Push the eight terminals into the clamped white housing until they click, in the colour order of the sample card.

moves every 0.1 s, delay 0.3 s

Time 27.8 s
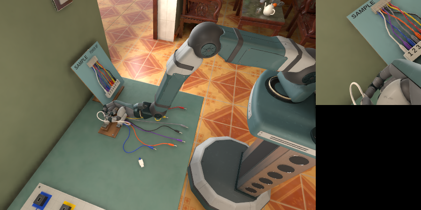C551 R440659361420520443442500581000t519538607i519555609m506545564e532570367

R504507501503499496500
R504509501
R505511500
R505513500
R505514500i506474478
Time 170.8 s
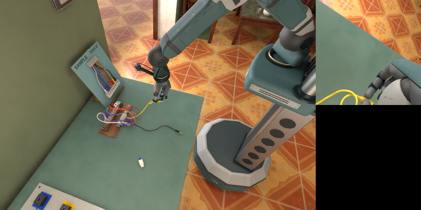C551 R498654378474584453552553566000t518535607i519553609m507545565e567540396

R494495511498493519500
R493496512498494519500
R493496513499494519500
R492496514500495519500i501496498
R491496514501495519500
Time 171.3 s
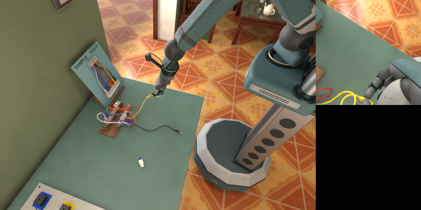C551 R495651382457572445527568568000t518535607i519553609m507545565e574531400

R490497513502495519500
R489498513503495519500
R489499513503495519500
R488499511504496520500i500495497
R487500510504496519500t500506497m500500499
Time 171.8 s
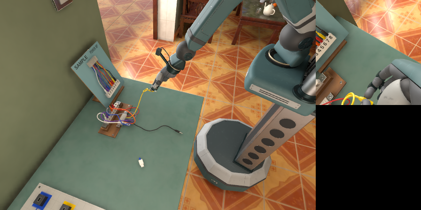C551 R490649389441555441496571570000t518535607i519553609m507545565e576529404

R485500508505496519500t500505497
R484500507505496519500t500506497
R482500505506496519500i501494496m500500499
R481500504506496519500t500507496i501493496
R480500502506497519500t501508496m500500499
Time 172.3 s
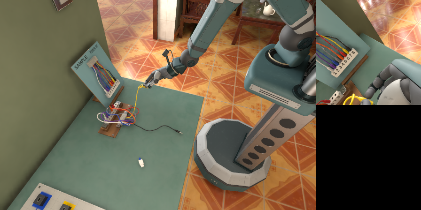C551 R483648394430537439465557574000t518535607i519553609m507545564e571534406

R479501501507497519500i502492495
R477501499507497519500
R475500497507497518500
R472500494507497518500
R469501491507497517500t500507496i499494496
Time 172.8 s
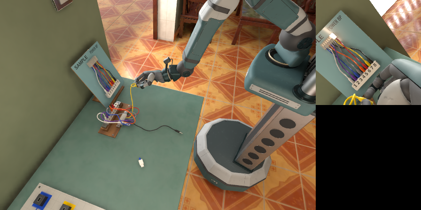C551 R472647395425520437445532577000t518535607i520553609m507545563e561546407

R468506485505497514500t500508496i499493496
R469511480504497510500i500493495
R473514478502497507500
R478515479501497505500
R483514481501497502500
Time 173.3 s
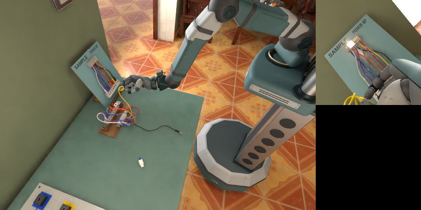C551 R456648390425507435435506576000t518535607i519553609m507545563e552564405

R487512484501498501500
R490509488500498500500
R492507491t501506497i501495497m500501499
Rt501504498i501496498
R499501499t500505498m500500501
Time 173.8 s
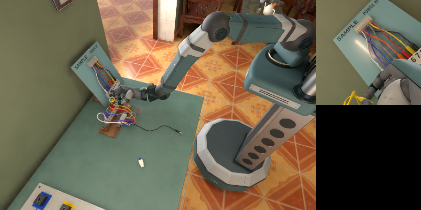C551 R447655380428504431431500572000t518535607i519553608m507545563e549579400

hold
R500500499m500499502
hold
hold
R501501502
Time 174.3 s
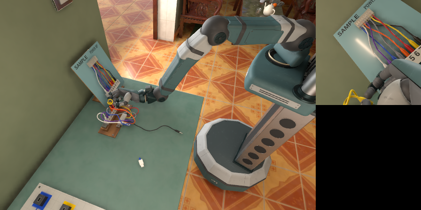C551 R445656378428504431431500572000t518535607i519553609m507545564e548582399

R501502505
R501504507500501500500
R501506506
R501506504
R501505503
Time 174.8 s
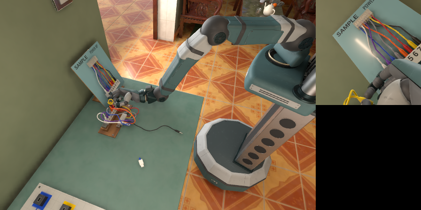C551 R445657379428504431431500572000t518535607i519554609m507544565e548582400

R501503503
R502502503500500500500
R503501503
R504500503500500500500
R503500503
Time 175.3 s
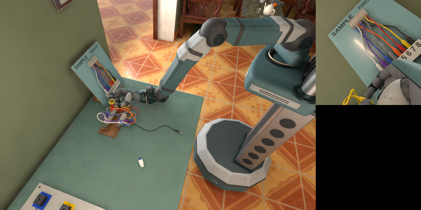C551 R446659381427504432432500573000t518535607i519554609m507544565e548584400

R503500503
R503500503500500500500
R503500503
R502500503
R501500501500500500500
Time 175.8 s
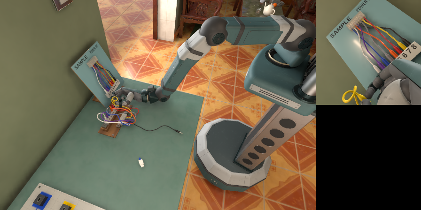C551 R447659382427504432432500573000t518535607i519554609m507544565e548584401

hold
R500499500
hold
hold
hold
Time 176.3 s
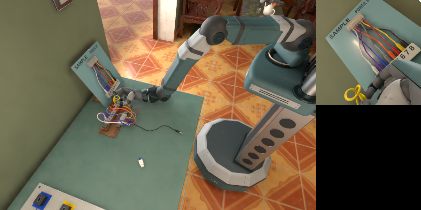C551 R448660383426504432432500574000t518535607i519554609m507544565e548583401

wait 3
R501501500
R501502500
R500503499
hold
hold
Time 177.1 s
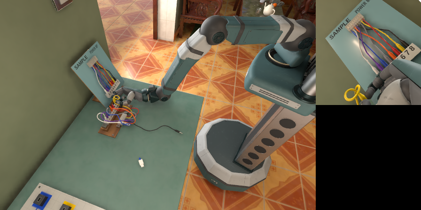C551 R448659383426504432432500574000t518535607i519554609m507544565e548583401

Ri501495497
Rt501506496i501494496
Rt501507496i501493496m500500499
R501502500t500508496
Rt501509495i502492495
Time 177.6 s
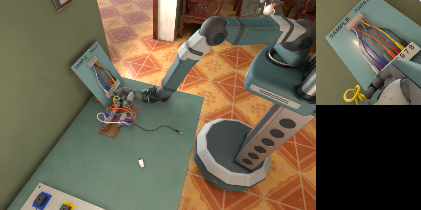C551 R448660383427504432432500573000t518535607i519553609m507544565e548584401

R500503500m500501499
Ri501492495
R500501501t500508496i499493496
Ri499493495
Rt500509495
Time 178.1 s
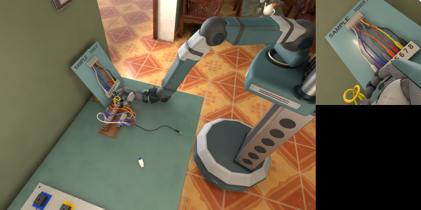C551 R448661383427504432432500573000t519535607i522553609m507545564e548584401

Ri500492495
hold
R500502500
hold
R499502500
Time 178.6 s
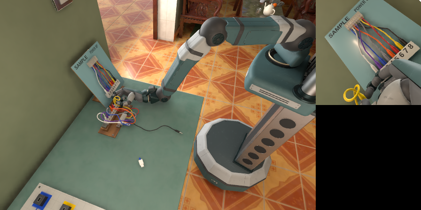C551 R448661383427504432432500573000t519535607i520553609m507545563e548584401

R499501499
hold
hold
hold
Rt500508496i502493496
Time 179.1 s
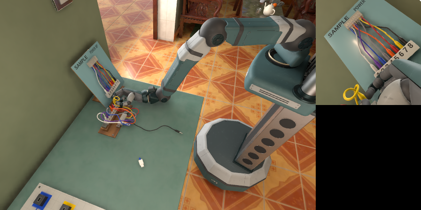C551 R448661383427504432432500573000t519535607i519553609m507545563e548585401

Rt500504497i501499497m499500502
R500499500t499499499i499505499m499499508
Rt499498499i499508499m499500508
R500499501t499497500i499507500m500500506
Ri499504500
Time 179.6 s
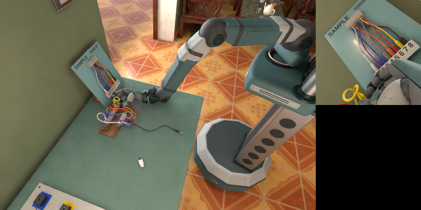C551 R448661382427504432432500573000t519535607i520553609m507545563e548585401

Ri499501500m500500502
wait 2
R500499500m500499501
R500498499503500498500
R499495498508499495500m500499501
R499494498510499492500
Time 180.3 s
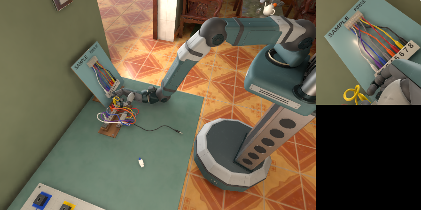C551 R448661383427504432432500573005t518533606i518561608m506545573e548585401

R499494499510499492500m500500501
R500496499507499494500
hold
R500500499501500499500
hold
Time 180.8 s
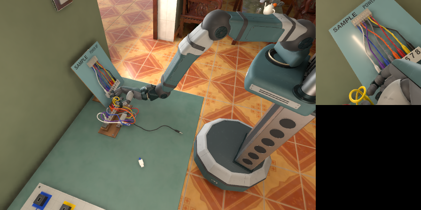C551 R447660382428516433431498573005t518533606i518561608m506544574e549577401

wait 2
Rt500505500i501495500
hold
Ri500495500
Rt500497500i500495500
Rt500499499i500498499
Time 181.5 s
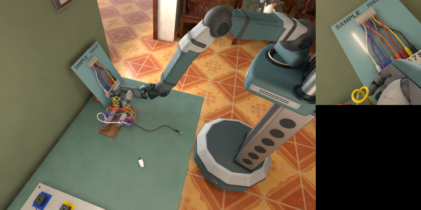C551 R447659382429522433431498572003t518534606i518560608m506544574e549575401

Rt500505496i501494496m500500498
Rt501511494i502491494m500500497
Rt501513494i502489494m500500497
Rm500500497
Rm500500497
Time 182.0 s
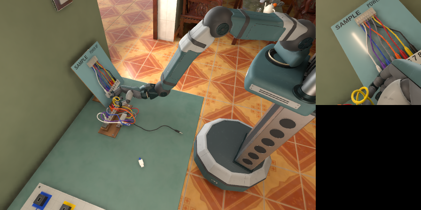C551 R447659382429522433431498572000t518535606i519555607m506544574e549575401

Ri501489493m500500497
Rt501512494m500500497
hold
Rt502512494m500500497
hold
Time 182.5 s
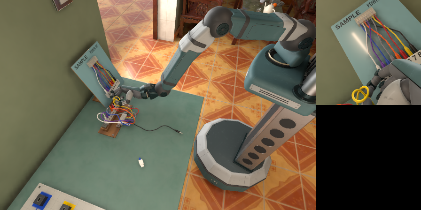C551 R447659382429522433431498572000t518537605i520554607m506544569e549575401

Rm500500497
R500501500
hold
Rm500501499
hold
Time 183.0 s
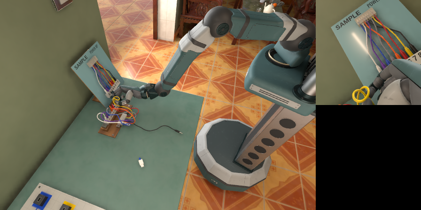C551 R447659382429522433431498572000t517537605i519554607m506544564e549575401

hold
R500499500
R500498500
R500495500
R500493500
R500493499
R500496497
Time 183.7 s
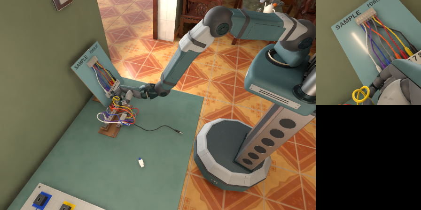C551 R447659382429523433431498572000t517537605i519554607m506545563e549575401

R498498495500499500500
R498498494
R498500494
R499500495500499500500
R499501497
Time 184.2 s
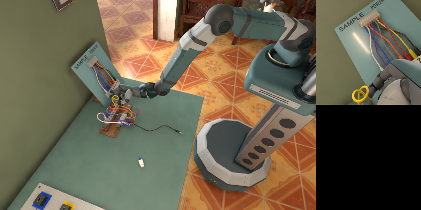C551 R447657380430522432430498572000t517537605i519554607m506545563e550573401

hold
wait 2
R500501500
R501503501
R501504501
R500504501
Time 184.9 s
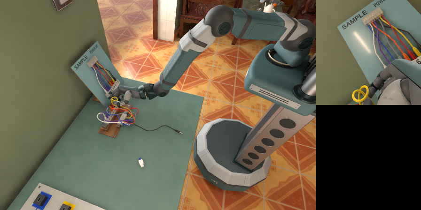C551 R446657378430522432430498571000t517537605i519554607m506545563e550574400

R500504500
R500504500
R500505500
R500506500
hold
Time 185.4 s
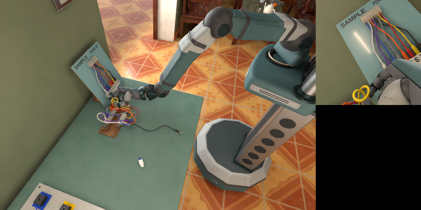C551 R446658379430522432430498571000t517537606i519554607m506545563e550575400

hold
hold
R500501500t501511494i502490494m500500501
Rt501505497i501497497m500498503
R500500500t500498500i499504500m500500507
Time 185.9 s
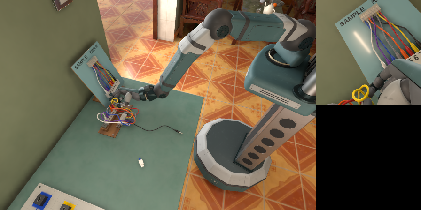C551 R446659379430522432430498571000t518537605i519554607m506545563e549577400

R501500500501500500500t500496501i499507500m500499510
R500499500506499497500t500496501i499506500
R500497500511498493500t500496501
R500495500514497491500t500499500
R501496501514497491500
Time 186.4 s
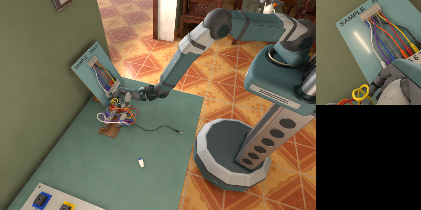C551 R446660379431524432430497571002t518535606i518559607m506543572e549576400

R501497501509498494500
hold
hold
hold
R500500500500500500500
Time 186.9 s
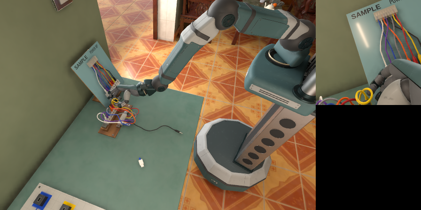C551 R447659379437544436426493567004t518533606i518561607m506543574e551568400

Rt500505500i500496500
hold
Ri500496500
Rt500497500i501496500
Ri501496500
Ri501496500
Ri500496500
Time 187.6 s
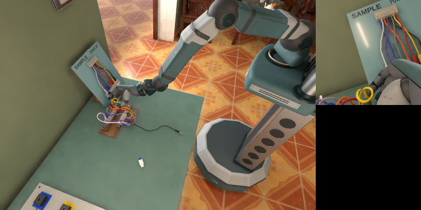C551 R447659379438545436426493567000t518537606i518558607m506543574e551568400

Rt500505498i500496498
Rt501515492i502488491m500500498
Rt503523486i505481485m500500497
Rt503525483i505479482m500500497
Rt503526482i505478481m500500497
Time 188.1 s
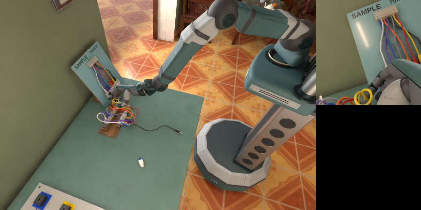C551 R447659379438545436426493567000t518534606i519553608m506543574e551568400

Ri505478482m500500497
Rt503523484m500500497
Rt503524484m500500497
hold
R500501500i505478482m500500497
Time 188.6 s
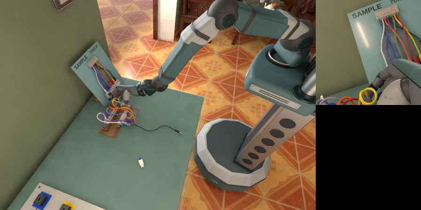C551 R447659379438545436426493567000t518538605i519552607m506543569e551568400

R500503499
R500505499
R500508499t504524483m500501498
R501509500
R502511500
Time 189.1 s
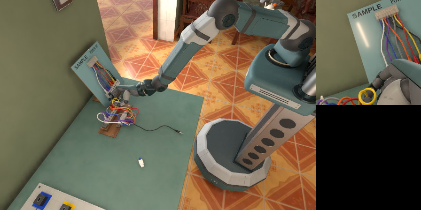C551 R447659378438545436426493567000t518538605i519552607m507543565e551568400

R502511500
R503510499
R503511500
R503511500
R503511500
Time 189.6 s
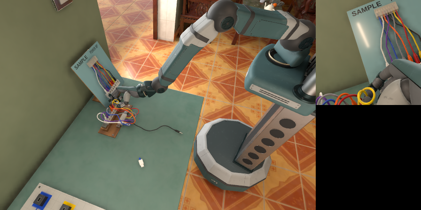C551 R447661378438545436426493567000t519539605i519552607m507544563e551570400

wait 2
R502506500500500499500
R502502500
R501500500
R501499500
R501498500
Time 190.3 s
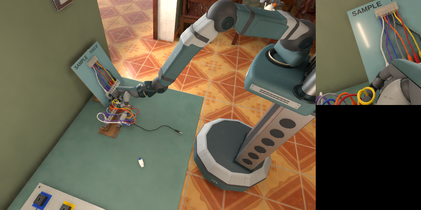C551 R447661378438545436426493567000t519539605i519552607m507544563e551570400

hold
R501499500
hold
Rm500501499
Rt502517489i503484487m500500502
R501500500t500503497i500499496m500500506
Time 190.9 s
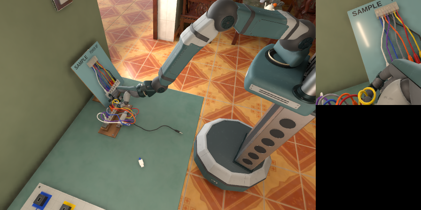C551 R447660378438545436426493567000t518539605i519552608m507545563e551569400

Rt500492502i499510499m500497509
Rt500489503i498511500m500499509
R500500502t500489504i499510501
Rt500495500i499505501m500501502
Rt500500499i500501500m500501501
Ri500499500
hold
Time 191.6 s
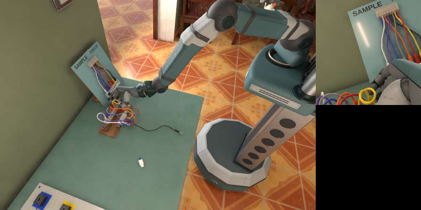C551 R447660378438545436426493567009t518530608i518564607m507543574e551569400

R501500501
R503499503
R506497506500501500500
R510496510
R512493513500502499500
R513486515499502498500
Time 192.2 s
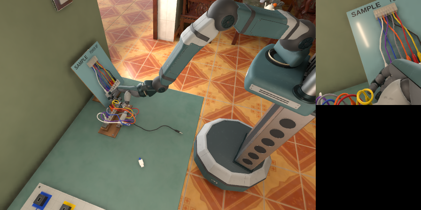C551 R448660379438545436426493567009t518530607i518565608m507544574e551569400

R513480515499503496500
R513477512497503492500
R512477507496503489500
R514483499494503486500
R516490494493503484500
